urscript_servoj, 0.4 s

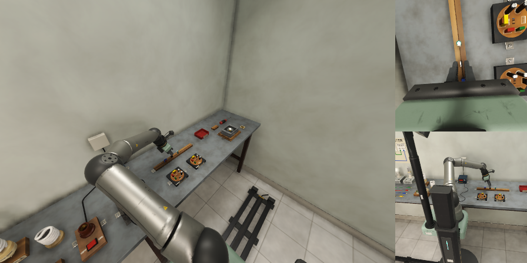R joints -20 66 -66 90 49 51 41, 584 -268 861, -1 -37 -93, -100 4 0, 15. Torso joints 495. Base. Camera -8 86 1523, 56 -59 -58, -73 -68 0
servoj([-0.3543, 1.1514, -1.1506, 1.5662, 0.8495, 0.8826, 0.7152])
rq_move(220)
set_torso([0.495])
set_base([0.000, 0.000, 0.0000])

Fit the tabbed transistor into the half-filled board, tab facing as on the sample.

servoj([-0.3413, 1.1660, -1.1085, 1.5796, 0.8703, 0.8265, 0.6754])
